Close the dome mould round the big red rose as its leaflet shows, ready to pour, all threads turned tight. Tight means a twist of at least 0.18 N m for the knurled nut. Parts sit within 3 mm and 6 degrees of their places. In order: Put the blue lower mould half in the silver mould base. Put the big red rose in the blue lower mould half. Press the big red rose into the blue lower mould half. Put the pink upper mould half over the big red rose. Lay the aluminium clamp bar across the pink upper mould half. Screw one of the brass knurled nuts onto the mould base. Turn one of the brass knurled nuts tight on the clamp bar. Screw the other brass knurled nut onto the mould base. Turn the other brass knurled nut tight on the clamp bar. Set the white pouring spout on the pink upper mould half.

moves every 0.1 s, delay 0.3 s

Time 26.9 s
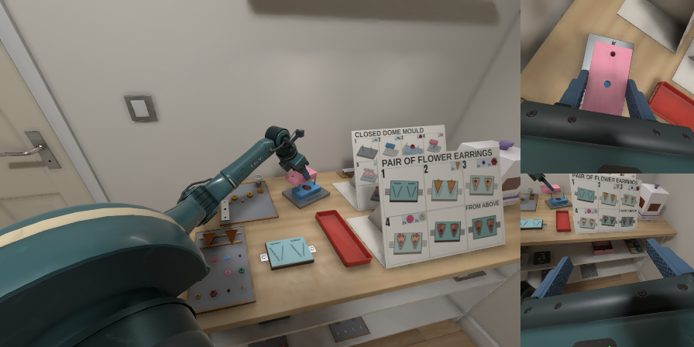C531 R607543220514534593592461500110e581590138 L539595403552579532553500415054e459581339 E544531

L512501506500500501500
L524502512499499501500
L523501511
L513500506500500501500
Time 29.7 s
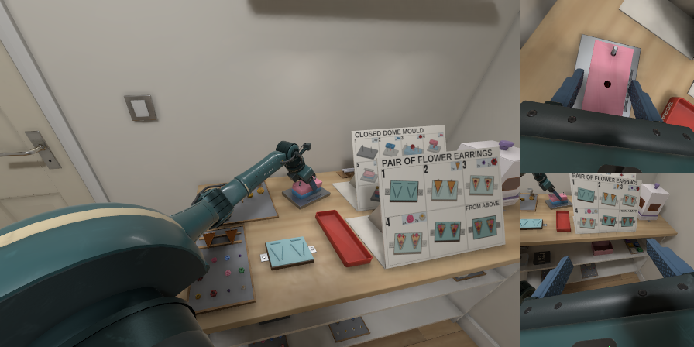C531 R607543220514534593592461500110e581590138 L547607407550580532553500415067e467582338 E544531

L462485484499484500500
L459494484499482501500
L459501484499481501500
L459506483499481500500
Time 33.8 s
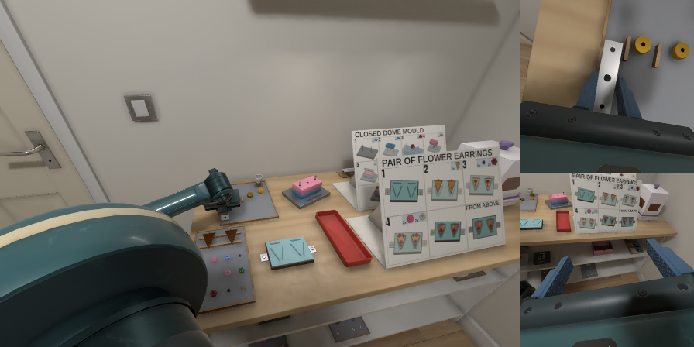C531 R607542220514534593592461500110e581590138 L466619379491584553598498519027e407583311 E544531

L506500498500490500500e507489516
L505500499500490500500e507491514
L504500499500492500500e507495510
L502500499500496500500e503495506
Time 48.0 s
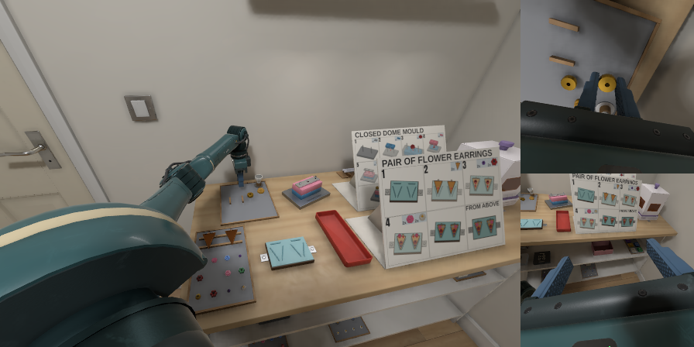C531 R607543220514534593592461500110e581590138 L479609413502600501475500597025e451565344 E544531

L525469491
L524484491499499500500
L514495495
L505499498
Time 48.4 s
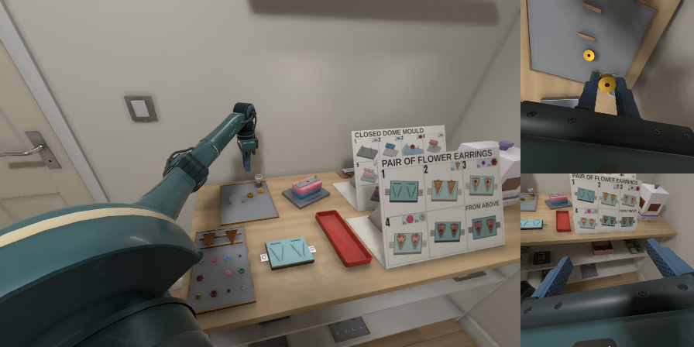C531 R607543220514534593592461500110e581590138 L488590410502600501471499596025e455559346 E544531

L500500500
hold
L500500500
hold
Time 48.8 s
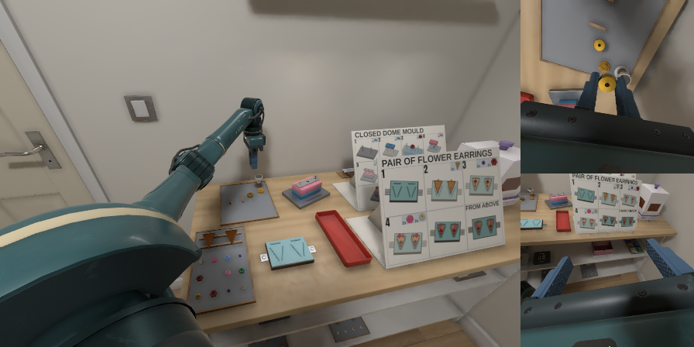C531 R607543220514534593592461500110e581590138 L491589409502600500471500596025e457559346 E544531

B504497501
B511491504
B518485507
B525479509
B532475510
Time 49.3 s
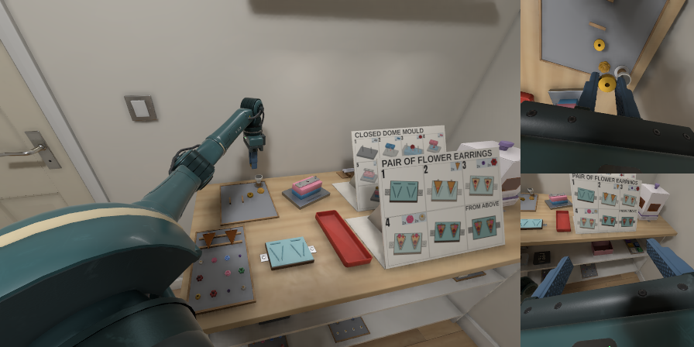C531 R607542220514534593592461500110e583590138 L492589409502600500471500596025e458559346 E544531

B537471512
B540468513
B542466514
B543466515
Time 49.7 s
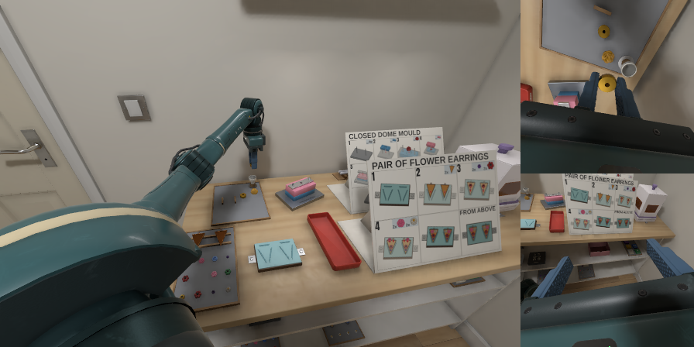C531 R607543220514534593592461500110e584590139 L492589409502600500471500596025e459559346 E544531

B543466515
B541467514
B538470513
B533473511
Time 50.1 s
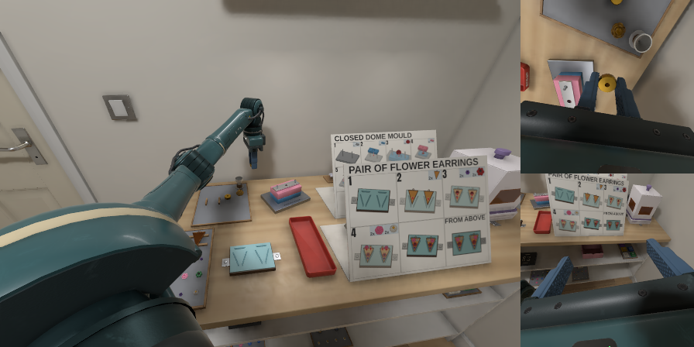C531 R607543220514534593592461500110e584590139 L491589409502600500471500596025e459559346 E544531

B528478509
B522483507
B514488505
B506494503
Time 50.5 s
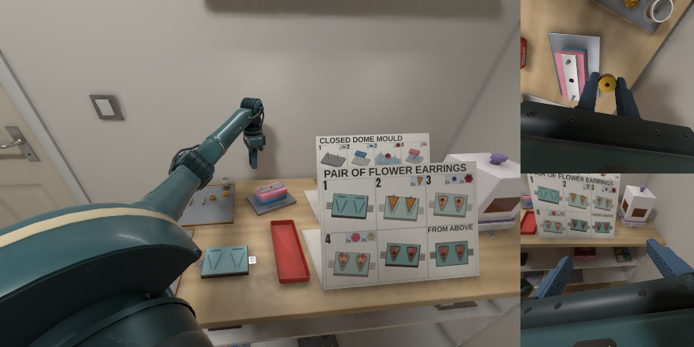C531 R607543220514534593592461500110e582590138 L491589408502600500471500596025e458559346 E544531

hold
hold
hold
hold
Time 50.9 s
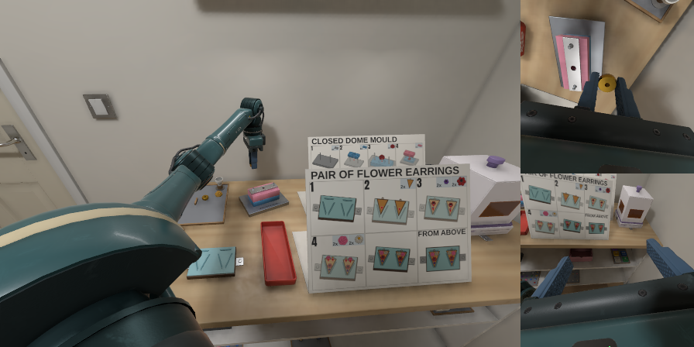C531 R607543220514534593592461500110e580590138 L491589409502600500471500596025e456559346 E544531

hold
hold
L514506495500499500500
L529512490500498500500
L540516487500497500500
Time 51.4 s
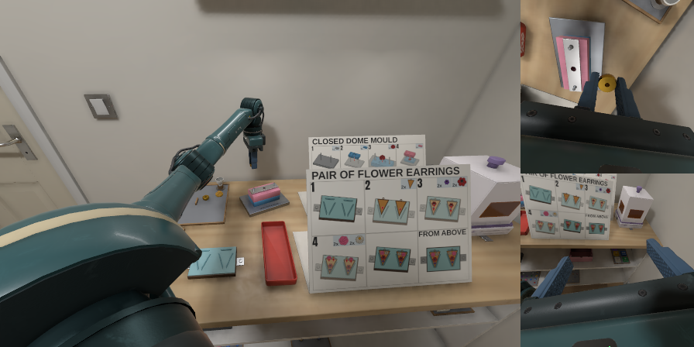C531 R607543220514534593592461500110e581590138 L491589409502600500471500596025e457559346 E544531

L544517485500496500500
L539516486500497500500
L530512490500497500500
L516506495
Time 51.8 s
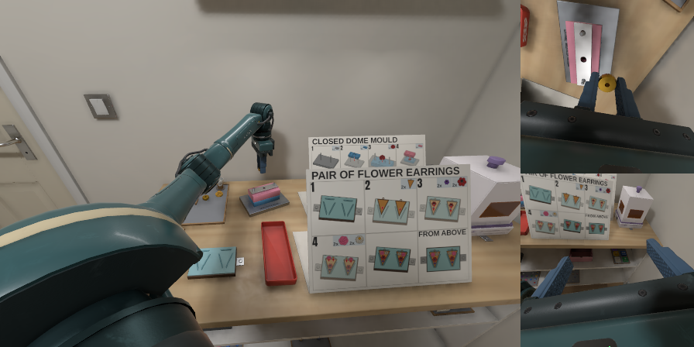C531 R607543220514534593592461500110e581590138 L505594404502600500467501595025e464563345 E544531

L506502498
hold
hold
L494502498
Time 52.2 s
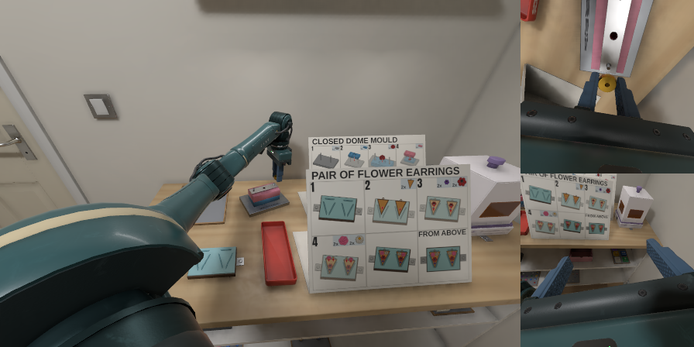C531 R607543220514534593592461500110e581590138 L515599401501600500464501593025e469565344 E544531

L489505496
L491505497
L497504499
L500504500
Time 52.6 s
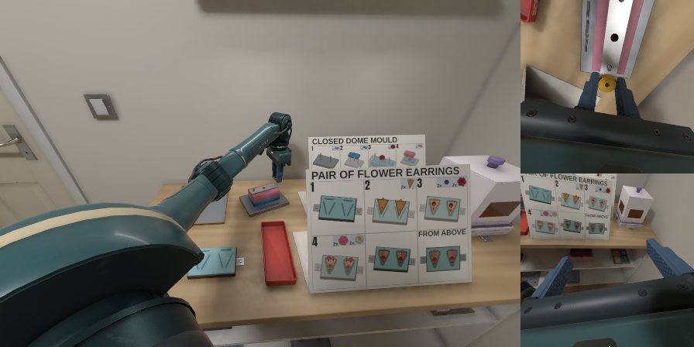C531 R607543220514534593592461500110e581590138 L513600400502600500464500593025e466567344 E544531

L500504500
L500505500
L500506500
L500507500
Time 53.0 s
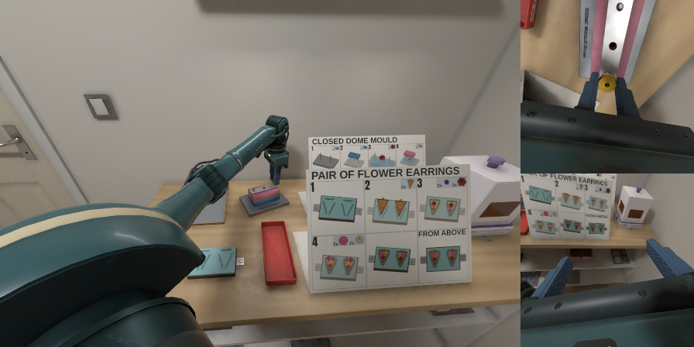C531 R607543220514534593592461500110e581590138 L512602399502600500464501593025e465568344 E544531

L500507500
hold
L501502500
hold
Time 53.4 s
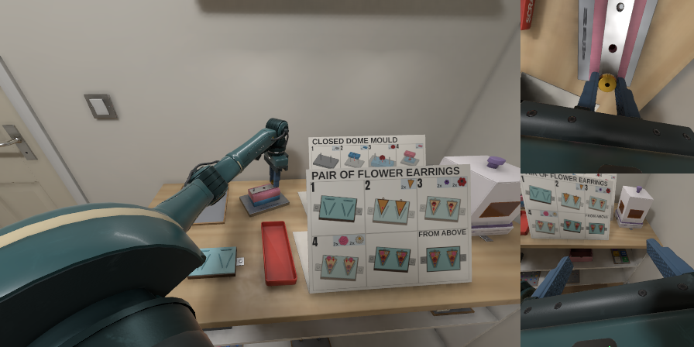C531 R607543220514534593592461500110e581590138 L512604399502600500464500593025e465569344 E544531

hold
L501502500500523500500
L501502500500547500500
L501502500500556500500
L501502501500556500500
L501502501500556500500
